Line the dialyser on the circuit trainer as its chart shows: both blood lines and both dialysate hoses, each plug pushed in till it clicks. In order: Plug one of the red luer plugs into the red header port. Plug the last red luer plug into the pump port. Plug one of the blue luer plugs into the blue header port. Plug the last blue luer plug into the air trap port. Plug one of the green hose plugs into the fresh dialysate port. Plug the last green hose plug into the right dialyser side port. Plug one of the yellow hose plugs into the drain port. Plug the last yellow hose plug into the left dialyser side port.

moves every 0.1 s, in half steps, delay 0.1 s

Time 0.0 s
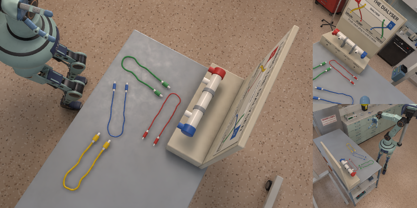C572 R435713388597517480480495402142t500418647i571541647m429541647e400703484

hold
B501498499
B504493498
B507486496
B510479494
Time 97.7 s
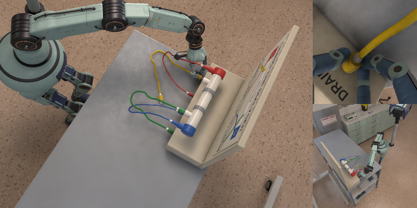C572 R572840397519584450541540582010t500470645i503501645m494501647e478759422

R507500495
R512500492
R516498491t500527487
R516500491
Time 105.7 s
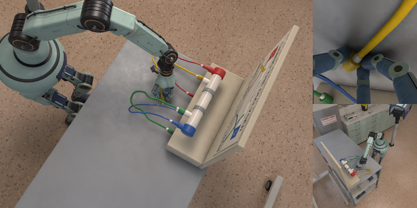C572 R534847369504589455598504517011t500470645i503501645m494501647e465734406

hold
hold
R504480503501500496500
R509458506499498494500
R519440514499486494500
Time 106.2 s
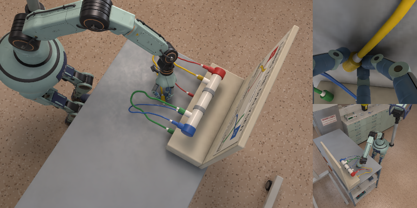C572 R534843369506589455598502517011t500470646i503501645m494501647e464733406

R532434521501474496500
R537438526500464502500
R535448530499456506500
R531454529496454509500
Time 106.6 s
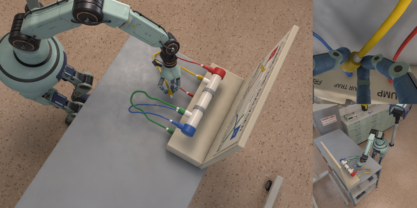C572 R541830374516589457592502538011t500470646i503501645m494501647e460726408

R529456529493456513500
R529458529492458517500
R528458531492456519500
R527460528492458521500
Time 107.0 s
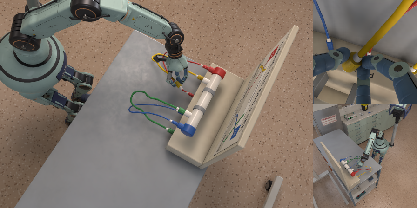C572 R548821381520589460573513567011t500470646i503501645m494501647e458724410

R527458526492460521500
R532458523492462521500
R535460518492468519500
R536472505496482511500
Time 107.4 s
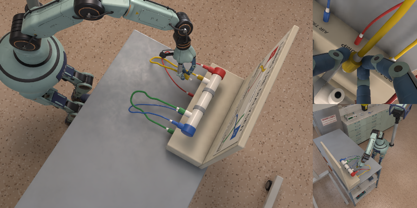C572 R556811387518590460545529585011t500470646i503501645m494501647e461728413

R532484494498492502500
R518494494t500522491i474486478m531485474
R505498497t500525489i471484474m534483470
Rt500527487i469483469m536482465
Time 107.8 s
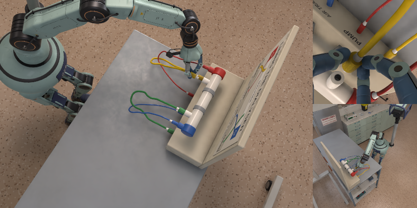C572 R560809386518590460542530586010t500470646i503501645m494501647e464731413

Ri469483470
Rm536482466
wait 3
R505496497
R509490496498498498500
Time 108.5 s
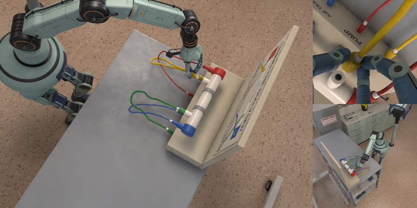C572 R560808386519590460542530586010t500470645i503501645m494501647e464731413

R509490494
R509492494498498498500
R507498495
R507498497
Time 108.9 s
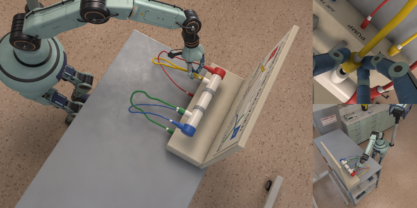C572 R562807384521589459541530586010t500470645i503501645m494501647e464731412

R507500495
R509500494
R509500494
R509500496
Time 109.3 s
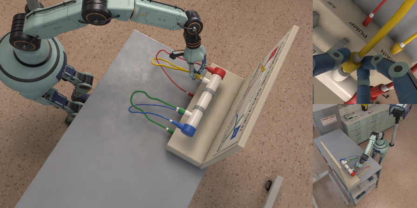C572 R564806383521589459541530586010t500470645i503501645m494501647e465733412

R505500497
hold
hold
hold
R507500495
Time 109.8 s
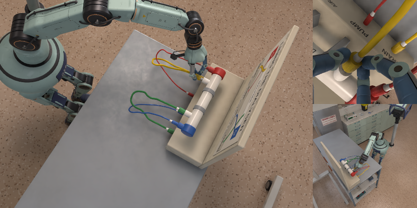C572 R565807383521589459541530586010t500471645i503501645m494501647e466734412

R514500493
R516500491
R516500491500500500500
R516500491
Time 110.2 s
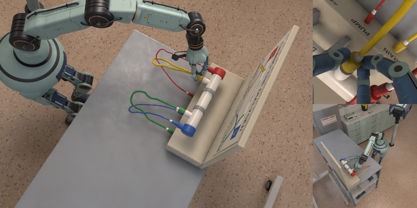C572 R566807382520589459541530586010t500470645i504501645m494501647e468737411

R516502491
hold
hold
R507500497
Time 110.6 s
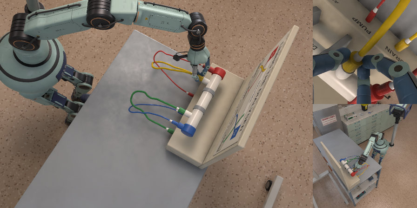C572 R567807382520589459542530586010t500470645i504501645m495501647e469739411

R502500498
R502500498
R502500498
hold
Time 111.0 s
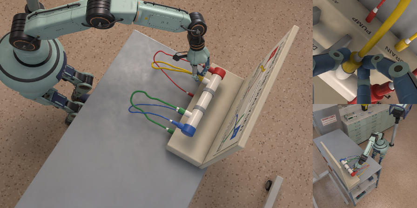C572 R567807382520589459542530586010t500471645i504501645m495501647e468738411

hold
Rt500494500i500501499m502501498
Rt500491500m499503500
Rt500489500
Rt500493500
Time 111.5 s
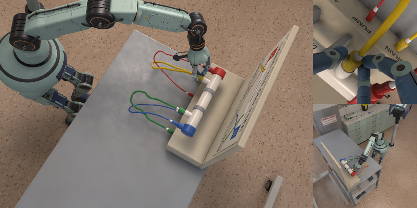C572 R567807381521589459542530586019t500462645i505503645m492503648e468738411

Rt500500501
Rt500503501m501500499
hold
hold
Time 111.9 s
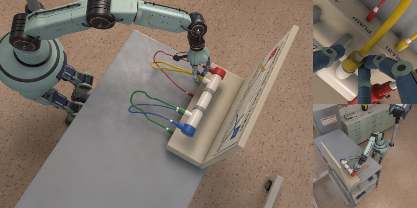C572 R567807381521589459541530586019t500463646i505503645m492504647e468738411

hold
R490484510500498500500t500502501i526515502m478514500
R475468519t500501501m477514500
R456454525502496500500i522513501m481511499
R437448528506494501500
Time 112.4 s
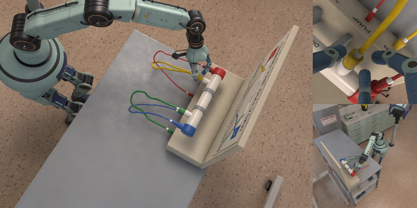C572 R565803384521589459541530586042t500464647i522513647m477513648e466734412

R425448525508496500500i503502500
R420454520511498496500
R417462515513498495500
R414464510514500491500
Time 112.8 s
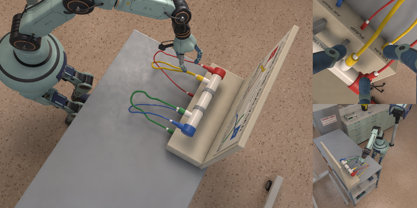C572 R550793389524590465538524589056t500464647i531518647m469518646e450716413

R414466509515502489500
R415468507515504489500
R417470505513504488500
R423470504511504488500
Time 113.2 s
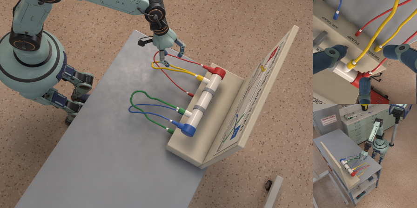C572 R532785391532591474541511591056t500464647i531518647m469518646e428702412

R440476504508504491500
R458484503505502497500
R481492502
hold
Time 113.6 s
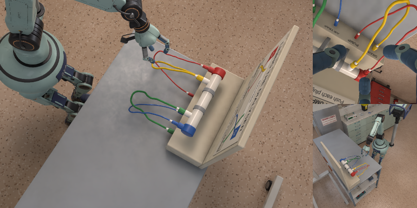C572 R518780393539590478543503590056t500464647i531518647m469518646e411695412

hold
R500500500500500500500
hold
hold
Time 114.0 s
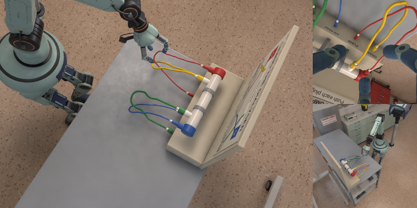C572 R518780393538590479543503590056t500464647i531518647m469518646e411695412

hold
hold
hold
hold
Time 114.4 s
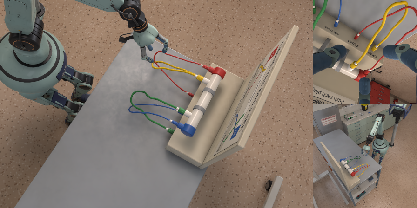C572 R518780393538590479543503590056t500464647i531518647m469518646e411695412

hold
hold
hold
hold
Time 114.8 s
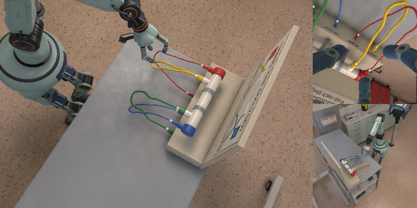C572 R518780393538590479543503590056t500464647i531518647m469518646e411695412

done
